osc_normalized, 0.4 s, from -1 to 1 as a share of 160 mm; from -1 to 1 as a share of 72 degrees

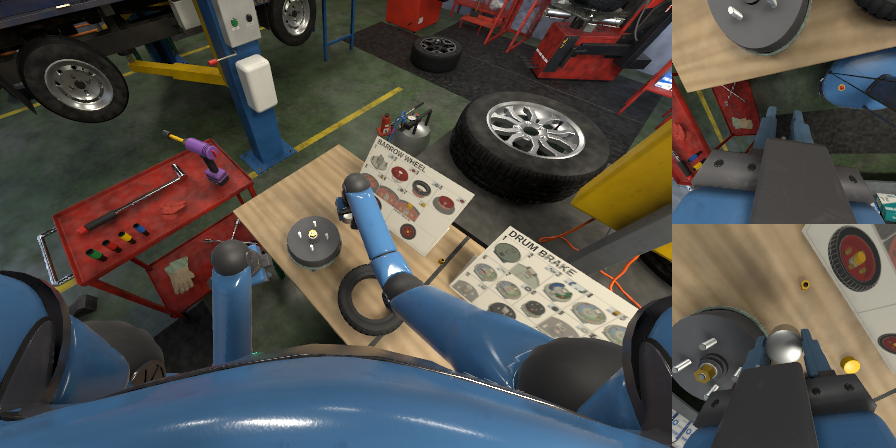R 611 -24 145, 22 7 -97, 30 -95 0, 48. L 355 221 219, 25 -1 -97, -90 -36 -23, 23. Base. Camera 100 3 892, 53 2 -85, 3 -100 0

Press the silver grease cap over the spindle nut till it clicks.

[-0.197, 0.367, 0.173, -0.003, 0.001, 0.172, 0.19, 0.000, 0.000, 0.000, 0.000, 0.000, 0.000, 0.51, 0.000, 0.000, 0.000]
